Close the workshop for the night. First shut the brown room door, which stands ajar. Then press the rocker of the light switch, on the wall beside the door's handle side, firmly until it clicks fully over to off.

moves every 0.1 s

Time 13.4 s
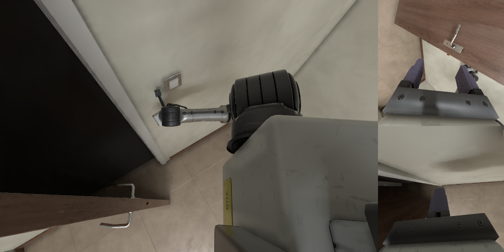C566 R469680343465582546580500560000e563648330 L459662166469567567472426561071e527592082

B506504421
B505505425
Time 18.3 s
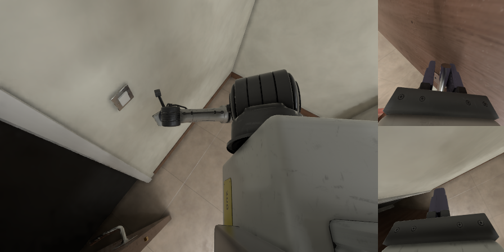C566 R469680343466582546580500559000e566648328 L432687185469567568472426561022e512634109

hold
hold
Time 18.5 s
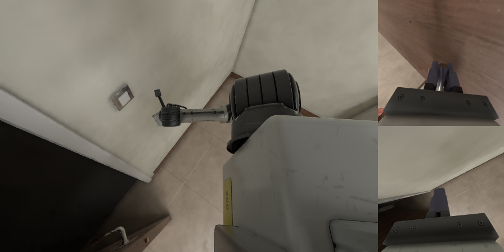C566 R469681343465582546580500559000e566648328 L432686185469567568471426560016e511634109

hold
R500499500 L500503502
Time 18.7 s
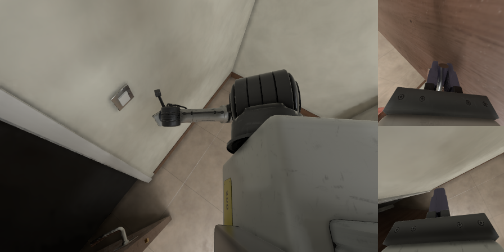C566 R469681343466582546580500559000e566648328 L432686185469567567470426560016e512634108

R499493497503500502500 L498504509500500500500
R497487494505500504500 L494506517502498497500
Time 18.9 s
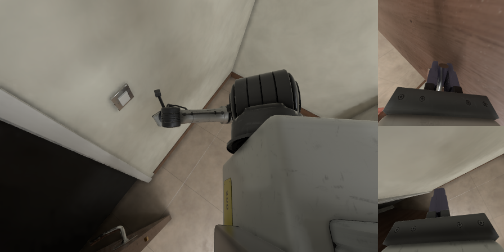C566 R468679342464580548580500559000e566648328 L432686187469567567469426559016e511635109

R496481492507501505500 L490509529504496494500
R495477491509501506500 L487511537505495492500
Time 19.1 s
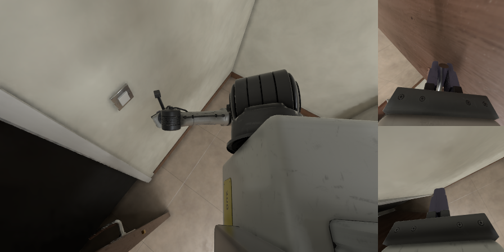C566 R467675340461576553581500559000e566649326 L430688193469567568462426556016e509638113

R494476490510500507500 L483512542506494491500
R495476489510500507500e498503494 L482512544506494490500
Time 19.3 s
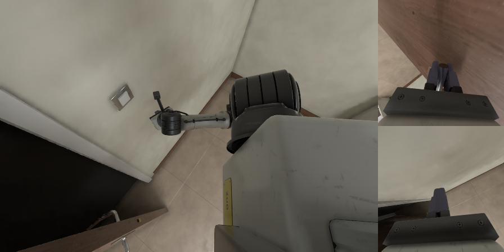C566 R466670338458570558581500559000e566650324 L426690201470566569454427550016e506643120

R495476489509501507500e496504494 L480512544506494490500
R494476489509501507500e495504493 L479511544507494490500
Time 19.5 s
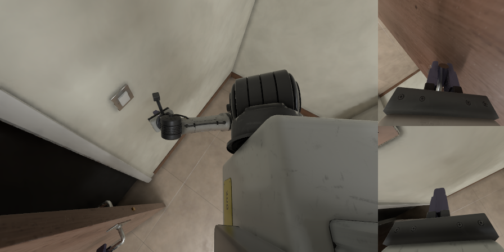C566 R465665335455563563581500558000e565651323 L422691210470565570446428544016e502647129

R495476489510500506500e495505492 L478511543507493491500
R495476488510500506500e494505492 L478511542507493491500
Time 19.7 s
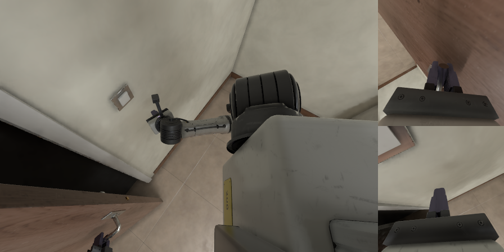C566 R464659333452557567581499558000e564652322 L417693219470563571440429537016e498650138

R495476488510501507500e493505492 L477511541508493490500
R495476488509501507500e493505493 L476511540508493490500
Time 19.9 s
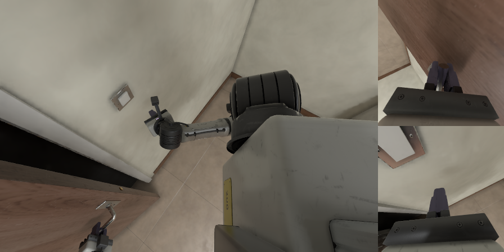C566 R463655330450549571582500557000e562653320 L412694228470561573433432530016e494652147

R496476488509500507500 L475511540509493491500
R495476488510500507500 L474511540509493491500
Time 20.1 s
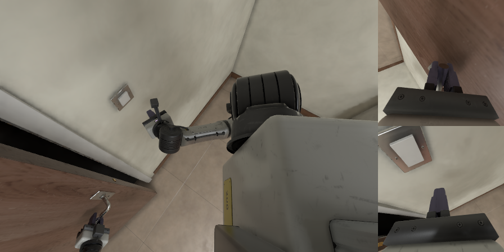C566 R462649328448542574582500558000e561654318 L406696236469558575428434522016e489652156

R495476488510501507500 L475511537509493491500
R496476488509501507500 L476511535509493491500
